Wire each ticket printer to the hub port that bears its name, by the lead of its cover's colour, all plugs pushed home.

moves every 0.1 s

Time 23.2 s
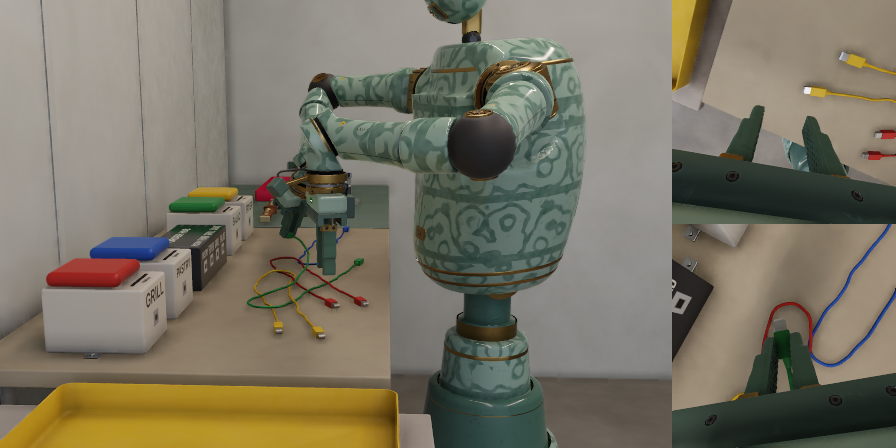C510 R471590708468587539577500563015e497505748 L497576558500600500481500598042e549520508

R481500494500480501500e503495504
R481500495500480501500
R482501495500481500500
R482502495499481500500
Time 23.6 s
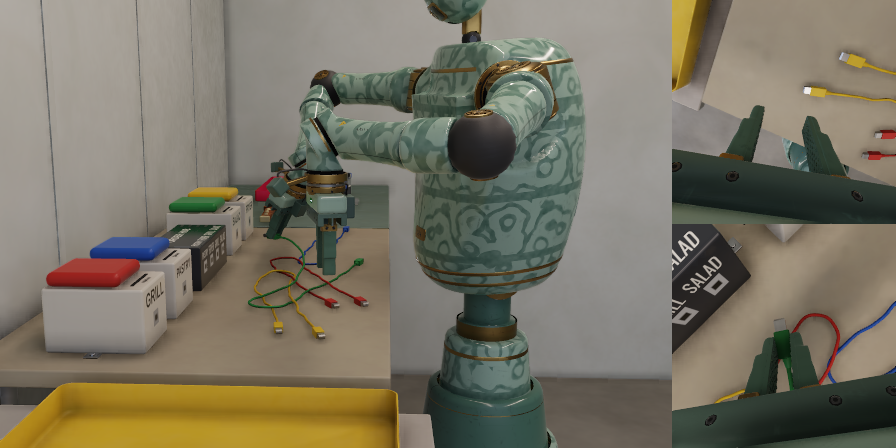C510 R464591706459586530559500581015e498504750 L497576558500600500481500598042e549520508

R482502495499480500500
R482503495499480501500
R483504496500481501500e509507510
R484505496500481500500e510511510
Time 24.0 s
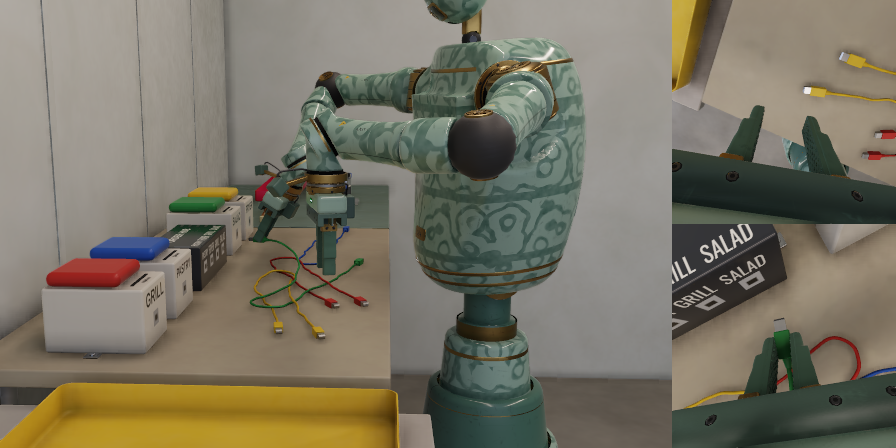C510 R455592704452586515529500596015e502505753 L497576558500600500481500598042e549520508

R484506496499481500500e510512509
R483509497499484501500
R483512499
R487510500500498500500
